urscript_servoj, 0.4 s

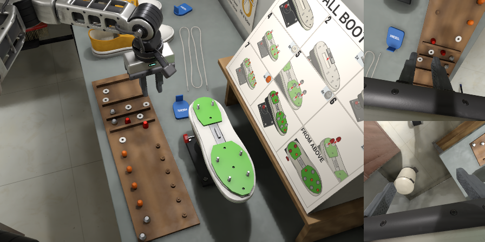R joints 127 34 -89 111 -53 99 -100, 321 -98 355, 0 0 -100, 0 100 0, 110. L joints 77 93 -76 105 -89 91 -51, 343 477 152, 0 0 -100, -89 -45 0, 27. Torso joints 357. Base. Camera 474 -176 873, -5 61 -79, 100 9 0
servoj([2.2155, 0.5978, -1.5456, 1.9288, -0.9282, 1.7310, -1.7481]) # right
rq_move(0) # right
servoj([1.3500, 1.6146, -1.3239, 1.8344, -1.5560, 1.5900, -0.8854]) # left
rq_move(192) # left
set_torso([0.357])
set_base([0.000, 0.000, 0.0000])

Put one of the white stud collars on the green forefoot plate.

servoj([1.2064, 1.7367, -1.4663, 1.8912, -1.5983, 1.3072, -0.9085]) # left
set_base([0.000, 0.000, 0.0002])
